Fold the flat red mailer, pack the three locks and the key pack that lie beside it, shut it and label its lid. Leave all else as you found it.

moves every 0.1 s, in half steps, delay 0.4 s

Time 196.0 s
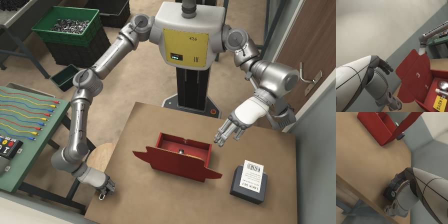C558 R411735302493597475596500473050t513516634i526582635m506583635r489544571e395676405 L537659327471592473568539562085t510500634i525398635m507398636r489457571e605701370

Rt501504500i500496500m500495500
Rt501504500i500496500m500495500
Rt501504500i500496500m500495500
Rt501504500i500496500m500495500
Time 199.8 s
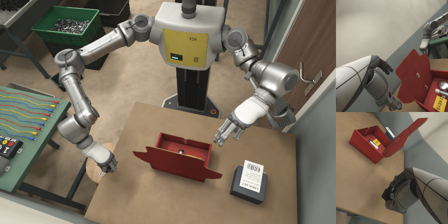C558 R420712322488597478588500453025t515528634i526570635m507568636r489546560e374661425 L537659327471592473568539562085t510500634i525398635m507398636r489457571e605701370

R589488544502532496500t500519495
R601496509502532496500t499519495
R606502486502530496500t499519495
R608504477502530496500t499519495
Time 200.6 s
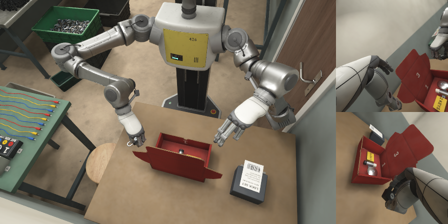C558 R452706346485598487558498419025t515528634i526570635m507568636r489546560e373659426 L537659327471592473568539562085t510500634i525398635m507398636r489457571e605701369

R605504477501528497500t499519495
R605504477501528497500t499519495
R601504477501526497500t499519495
R597502479501526497500t499519495e612498454
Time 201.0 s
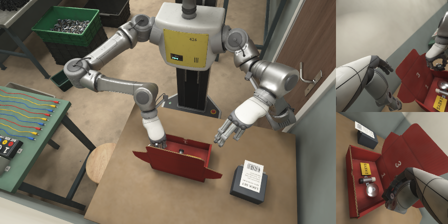C558 R476708341485599492539499408025t515528634i526570635m507568636r489546560e392663406 L537659327471592473568539562085t510500634i525398635m507398636r489457571e605701369

R582502481499522498500t499519495
R562500486499516498500t499519495
R538498494499510498500t499519494
Rt499519494
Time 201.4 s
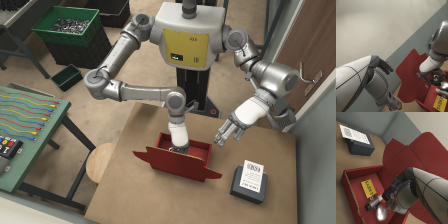C558 R499709336485599497518500402025t515528634i526570635m507568636r489546560e417664391 L538659327471592473568539562085t510500634i525398635m507398636r489457571e605701370

Rt499519494
R497498502t498519495
Rt498519495
Rt498519495
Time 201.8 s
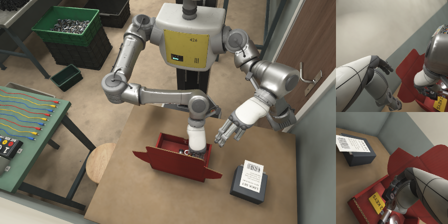C558 R514710332486599500505500400025t515528634i526570635m507568636r489546560e434664386 L538659327471592473568539562085t510500634i525398635m507398636r489457571e605701369

Rt498519495
R497498502t498519495
Rt498519495i499493498
Rt498519495
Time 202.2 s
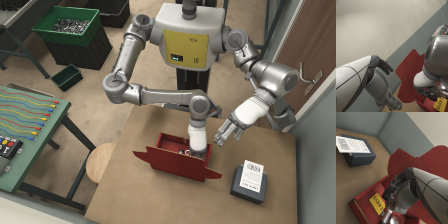C558 R514710332486599499505500400025t515528634i526570635m507568636r489546560e434664386 L537659327471592473568539562085t510500634i525398635m507398636r489457571e605701369

Rt498519495
Rt498519495
R498500501t498519495
R497516502t498519494
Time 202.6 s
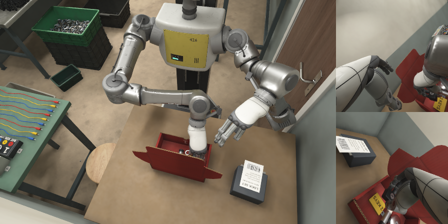C558 R514710332486599499505500400025t515528634i526570635m507568636r489546560e434664386 L538659327471592473568539562085t510500634i525398635m507398636r489457571e605701369

R494538501t498519494
R497556502t498519494
R497562502t498519495
R499554503t498519495
R500542504t497519495
R498534504t497519495e503514501
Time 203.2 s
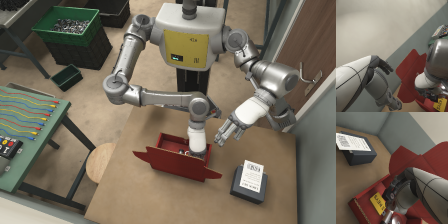C558 R513714332486599499505500400025t515528634i526570635m507568636r489546560e434667386 L538659327471592473568539562085t510500634i525398635m507398636r489457571e605701369

R498526504t497519495e503512501
R498512501t497519495
Rt497519495
Rt497520495
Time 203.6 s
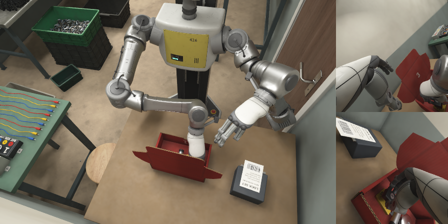C558 R513726332486599499505500400025t515528634i526570635m507568636r489546560e434675387 L538659327471592473568539562085t510500634i525398635m507398636r489457571e605701369

Rt497520495
Rt498515497i499495499m500492497
Rt499505499i500498500m500497499
Rt500499500i500501500m500501500
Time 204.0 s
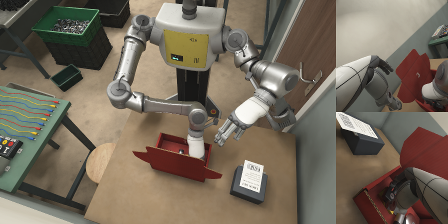C558 R513730332486599499505500400025t515527634i526570635m507568635r489546560e434676387 L538659327471592473568539562085t510500634i525398635m507398636r489457571e605701369

hold
Ri500501500m500501500
Rt500500499i500501500m500501500
Rt500498500i500503500m500503500
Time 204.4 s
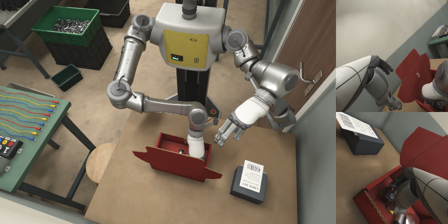C558 R513730332486599499505500400026t515527634i525570635m507568635r489546560e434676387 L538659327471592473568539562085t510500634i525398635m507398636r489457571e605701369

R499498503t499494500i500508500m500509500r500499503
Rt498491500i500511500m500513500r500499506
Rt498490500i500512500m500513500r500499507
Rt499494500r500499506
Rt500498500r500499505
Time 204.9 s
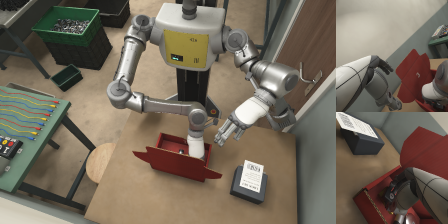C558 R513730332486599499505500400031t514524634i526572635m507571636r489546560e434676387 L538659327471592473568539562085t510500634i525398635m507398636r489457571e605701369

Rt500501500r500499504
Rr500499503
hold
hold
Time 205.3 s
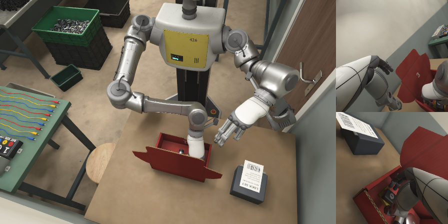C558 R513730332486599499505500400054t513514634i526585635m507585636r489545568e434676387 L538659327471592473568539562085t510500634i525398635m507398636r489457571e605701369

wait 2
R498494504
R498476504
R499452503
R499432503
R498424504500502500500
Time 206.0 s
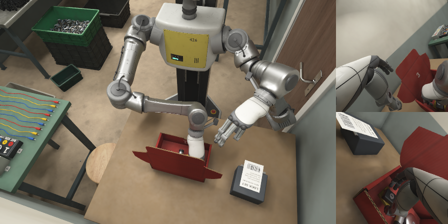C558 R513730332486599499505500400054t513516634i526586635m507586636r489543571e434676387 L538659327471592473568539562085t510500634i525398635m507398636r489457571e605701369

R482430509497508495500e482462501
R462442514492514491500
R443462518488522484500
R432484519486526480500
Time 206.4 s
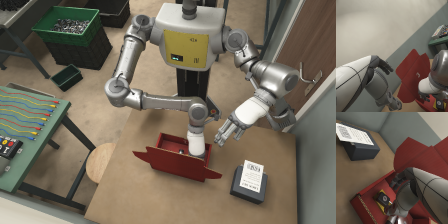C558 R513719332486599499505500400054t513516634i526586635m507586636r489543571e433671387 L538659327471592473568539562085t510500634i525398635m507398636r489457571e605701369

R429494522486528480500
R430496523486528480500
R433498524486528480500e440532531
R430498523486530480500e439528534
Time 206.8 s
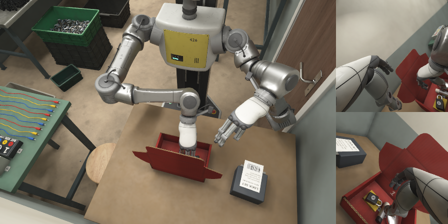C558 R504709334495600493491493401054t513516634i526586635m507586636r489543571e425667389 L538659327471592473568539562085t510500634i525398635m507398636r489457571e605701369

R430496523486530480500
R430496523486528480500
R430496523486528480500
R433496524486528480500e451534543
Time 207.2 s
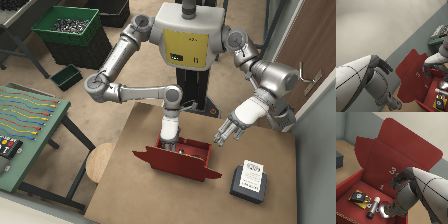C558 R490708338508598482469485406054t513516634i526586635m507586636r489543571e410674395 L538659327471592473568539562085t510500634i525398635m507398636r489457571e605701369

R433498524486528480500e452528545
R433498524486528480500e453528547
R432498522486528480500e459532548
R433496521486528480500e462530549
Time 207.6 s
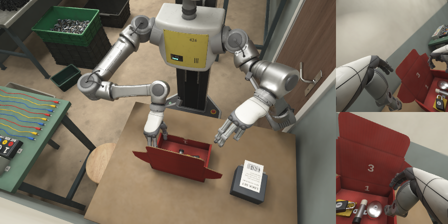C558 R475707342518593469447482417054t513516634i526586635m507586636r489543571e397681404 L537659327471592473568539562085t510500634i525398635m507398636r489457571e605701369

R436492517485528479500e467524546
R439488511485528479500e471520541
R442482500484528481500
R447478492484528481500
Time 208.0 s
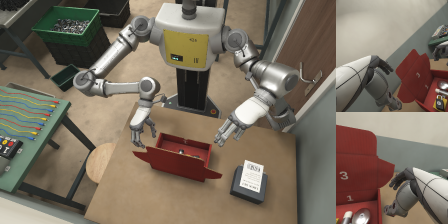C558 R460706346524586454428484432054t513516634i526586635m507586636r489543571e387687414 L537659327471592473568539562085t510500634i525398635m507398636r489457571e605701369

R449472484486530480500
R452468478486528480500
R462470479488524484500
R472476484490518487500e502500499
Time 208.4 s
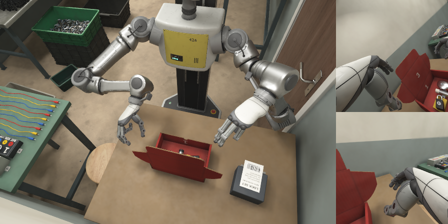C558 R447703346526576440414490451054t513516634i526586635m507586636r489543571e380692423 L537659327471592473568539562085t510500634i525398635m507398636r489457571e605701369

R486486492494510494500e501496497
R496494500497504499500
R499498503
hold
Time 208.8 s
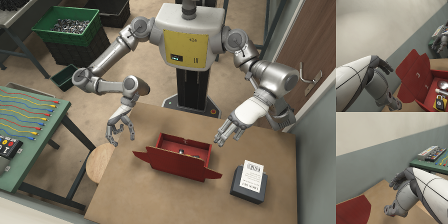C558 R437696341523566429405499469054t513516634i526586635m507586636r489543571e379695425 L537659327471592473568539562085t510500634i525398635m507398636r489457571e605701369

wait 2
R501500502e501498502 Le499500503
Re500498504
Re500494504 L499500503e500500507
Re499492505 Le499502510
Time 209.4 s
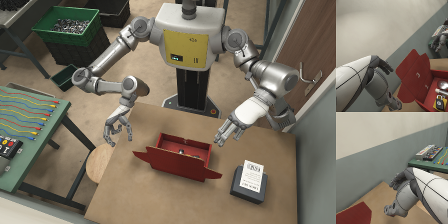C558 R436695340522564427404500472054t513516634i526586635m507586636r489543571e379694425 L537659327471592473568539562085t510500634i525398635m507398636r489457571e605701369

Re500490507 Le499500510
R499500503e501488509 Le501498513
Re501488509 Le502498515
Re502486511 L500500504e501496518
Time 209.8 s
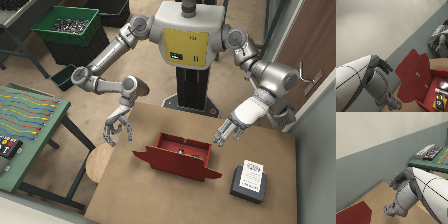C558 R436695340522564427404500472054t513516634i526586635m507586636r489543571e380693426 L537659327471592473568539562085t510500634i525398635m507398636r489457571e605701370

Re500484512 Le500496519
Re500480512 Le501494521
Re503480512 Le501494521
Re503480512 Le500492523
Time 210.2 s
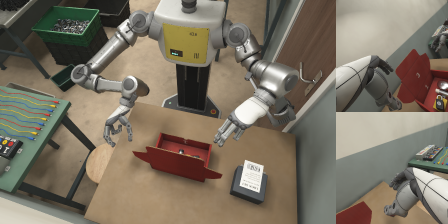C558 R436695340522564427404500472054t513516634i526586635m507586636r489543571e380690428 L537659327471592473568539562085t510500634i525398635m507398636r489457571e606700373

Re503480512 Le500492523
R499500503e503480512 Le500492523
Re504480511 Le500490523
Re504480511 Le500490523
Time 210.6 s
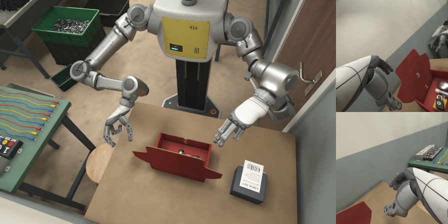C558 R436695340522564427404500472054t513516634i526586635m507586636r489543571e380686430 L537659327471592473568539562085t510500634i525398635m507398636r489457571e606699377

Re504480511 Le498490524
Re504478511 Le498488524
Re504478511 Le498486524
Re505478509 Le498486524
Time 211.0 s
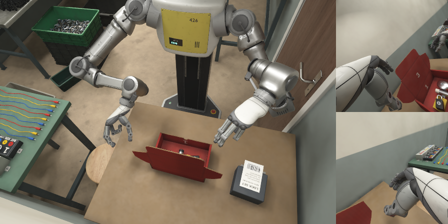C558 R436695340522564427404500472054t513516634i526586635m507586636r489543571e380682433 L537659327471592473568539562085t510500634i525398635m507398636r489457571e606697383

Re505478509 Le498486524
Re505476509 L499498503e497486525
Re505474509 Le497484525
R499498503e505476509 Le497484525
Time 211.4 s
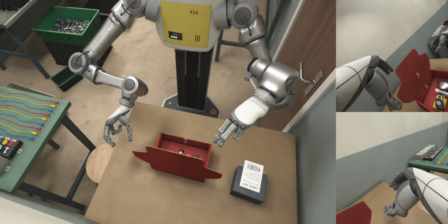C558 R436695340522564427404500472054t513516634i526586635m507586636r489543571e381677435 L537659327471592473568539562085t510500634i525398635m507398636r489457571e607694389

Re506480506 Le496486521
R501496502e504486502 Le497488514
Re504490502 L501498502e498492508
Re503492501 Le497492507
